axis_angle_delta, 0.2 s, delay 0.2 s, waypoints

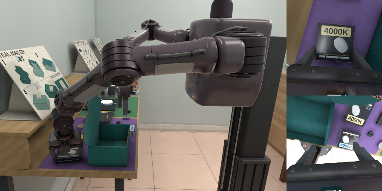R 390 -220 153, 0 0 -100, 28 -96 0, 98. L 597 -27 19, 7 -37 -93, -98 -19 1, 92. Base. Camera 348 769 504, -5 -96 -28, -100 5 3

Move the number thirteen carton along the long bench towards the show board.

right position: 0.0 0.0 0.0; rotation: 0.15 -0.60 0.78 0.4
left rotation: 0.14 -0.21 0.97 0.8; gripper: 8.7
base: 0.0 0.1 0.0
